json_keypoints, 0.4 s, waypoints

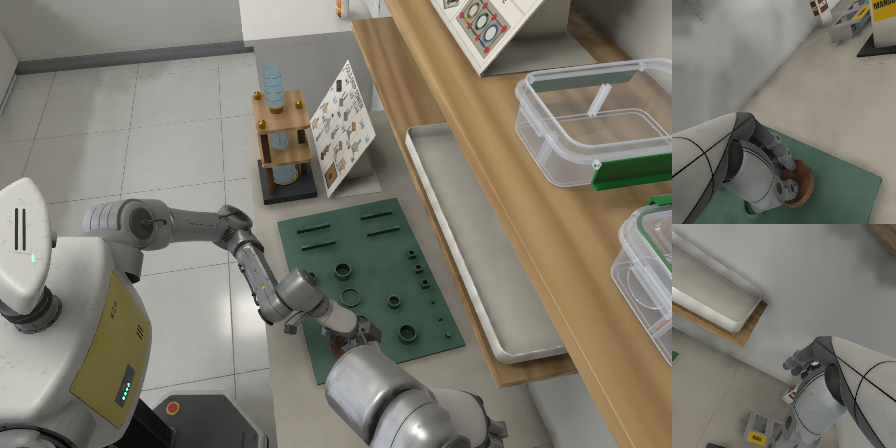R 658 -171 529, 0 0 -100, 100 0 0, 104, tips 9 -10 133, 25 112 135, 7 113 135, -11 113 131. L 532 162 72, 0 0 -100, -97 26 0, 10, tips 16 -37 134, 26 -63 135, 6 -64 135, -11 -45 62. Base. Camera 510 -342 1200, 1 62 -78, 100 -1 0
{"right": {"points": [657.8, -170.8, 648.8, 595.7, -170.9, 528.9, 719.4, -170.9, 528.6], "thumb": [8.8, -9.9, 133.1], "index": [24.9, 112.2, 134.9], "middle": [6.5, 112.7, 135.3], "ring": [-11.4, 113.1, 131.3]}, "left": {"points": [532.8, 162.3, 192.0, 517.7, 166.0, 72.1, 547.2, 158.2, 72.0], "thumb": [16.4, -37.1, 133.9], "index": [25.6, -63.3, 135.2], "middle": [6.3, -64.3, 135.3], "ring": [-10.6, -44.6, 62.1]}, "base": [0.0, 0.0, 0.000]}

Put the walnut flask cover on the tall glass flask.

{"right": {"points": [657.9, -171.1, 648.7, 595.7, -171.3, 528.9, 719.4, -171.2, 528.5]}, "left": {"points": [531.5, 188.5, 213.7, 522.0, 190.9, 93.7, 541.3, 185.9, 93.7], "thumb": [16.3, -46.1, 131.9], "index": [24.7, -58.8, 133.8], "middle": [6.2, -59.8, 133.5], "ring": [-10.6, -46.2, 60.4]}, "base": [-0.1, 0.2, 0.000]}
